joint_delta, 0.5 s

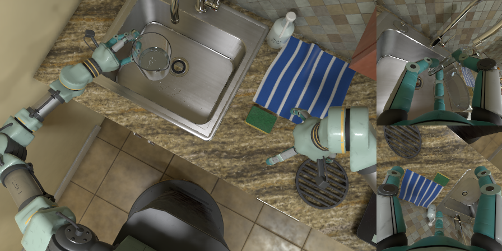R joints 112 29 -93 91 -111 120 113, 505 -129 313, 0 0 -100, 0 100 0, 142, tips 0 -82 147, 71 41 147, -71 41 147. L joints 19 67 -31 90 -28 9 -106, 610 436 136, 92 -34 -18, 7 -32 95, 30, tips 0 41 146, 9 -3 144, -17 -9 146. Torso joints 467. Camera 318 73 1042, 13 8 -99, 47 -88 -1

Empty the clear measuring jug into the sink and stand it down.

R499501500502500499501500 L772611168533416312638499t500502500i485507491m500501500
